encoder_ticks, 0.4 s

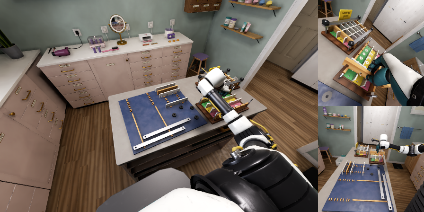R joints 10 51 95 12 -101 85, 394 -602 157, 3 -2 -100, 2 -100 2, 5, tips 15 37 125, 23 57 126, 6 57 125, -10 42 56, -22 42 51. Torso joints 433. Base. Head -26 48. Camera 63 -41 674, 60 -29 -75, -44 -90 0
2163,2623,3127,2182,903,3016,5,15,37,125,23,57,126,6,57,125,-10,42,56,-22,42,51,433,0,0,2048,1753,2594

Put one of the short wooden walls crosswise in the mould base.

2155,2591,3071,2149,928,3048,0,16,53,119,22,48,123,6,51,122,-11,42,56,-22,42,51,433,0,0,2048,1754,2594
